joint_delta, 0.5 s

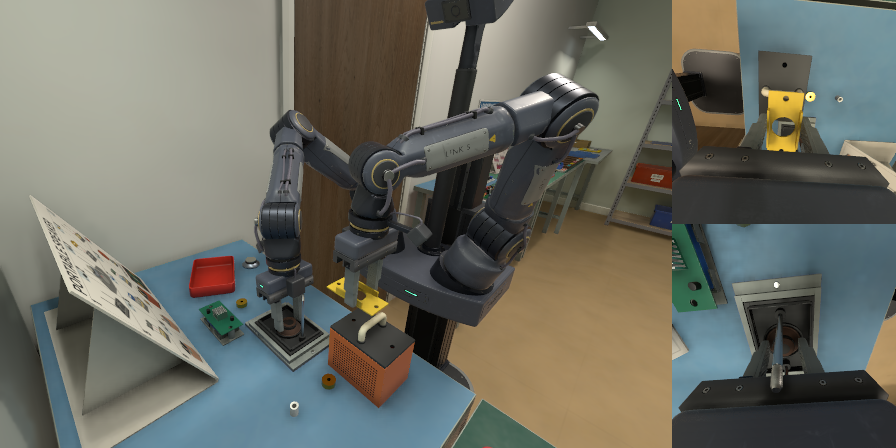R joints -1 54 30 81 -43 62 -44, 530 -34 38, 0 11 -99, -100 1 0, 40. L joints -12 30 10 86 -25 73 -61, 486 119 171, 0 0 -100, 100 -1 0, 46. Torso joints 446. Base. Camera 859 395 499, -67 -63 -40, -70 71 6

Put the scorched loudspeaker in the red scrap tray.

R497486506496509517496485 L500500500500500500500495 B500500500
